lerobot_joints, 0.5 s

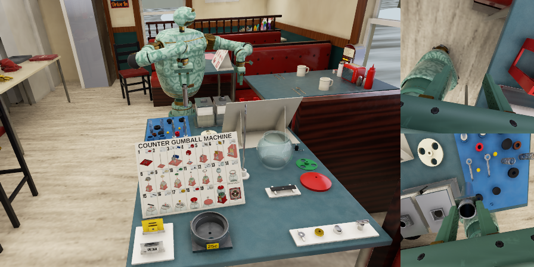R joints 97 52 -76 106 -133 129 37, 478 -258 292, 1 0 -100, -49 -87 -1, 30. L joints 74 60 -70 122 118 -117 -20, 414 265 179, 0 1 -100, 87 -49 0, 56. Torso joints 301. Base. Camera 1827 -1095 778, -73 51 -46, 59 81 -4
{"right_j1.pos": 97.5, "right_j2.pos": 51.8, "right_j3.pos": -75.8, "right_j4.pos": 105.9, "right_j5.pos": -133.4, "right_j6.pos": 128.6, "right_j7.pos": 37.4, "right_grip.pos": 27, "left_j1.pos": 74.3, "left_j2.pos": 59.8, "left_j3.pos": -70.1, "left_j4.pos": 122.0, "left_j5.pos": 118.2, "left_j6.pos": -117.3, "left_j7.pos": -20.2, "left_grip.pos": 51, "t1.pos": 301.4, "forward.pos": 0.0, "left.pos": 0.0, "turn_left.pos": 0.0}

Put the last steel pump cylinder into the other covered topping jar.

{"right_j1.pos": 101.2, "right_j2.pos": 33.2, "right_j3.pos": -74.9, "right_j4.pos": 102.7, "right_j5.pos": -133.6, "right_j6.pos": 133.3, "right_j7.pos": 50.4, "right_grip.pos": 0, "left_j1.pos": 74.3, "left_j2.pos": 59.7, "left_j3.pos": -70.1, "left_j4.pos": 122.1, "left_j5.pos": 118.2, "left_j6.pos": -117.3, "left_j7.pos": -20.1, "left_grip.pos": 51, "t1.pos": 301.5, "forward.pos": 0.0, "left.pos": 0.0, "turn_left.pos": 0.0}
